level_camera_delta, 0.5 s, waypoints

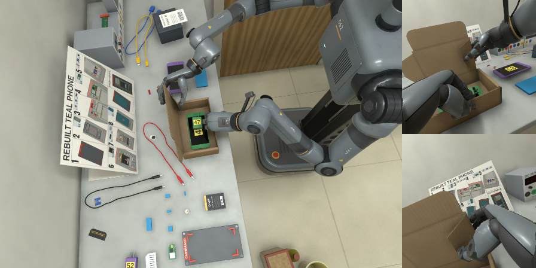R -139 809 421, -18 51 -84, -98 0 21, 50, tips 17 12 124, 26 79 125, 6 79 125, -16 80 121. L 8 881 386, -21 89 40, 98 17 14, 0, tips 17 -38 123, 24 -51 125, 6 -51 123, -13 -49 121. Base. Camera 1792, -4 94 34, 100 4 0

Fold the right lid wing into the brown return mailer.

R509501559502508499497t500502500i500500500m500500500r500500500 L500505501500500499500t504473487i498520490m500506497r500505498 B500500500
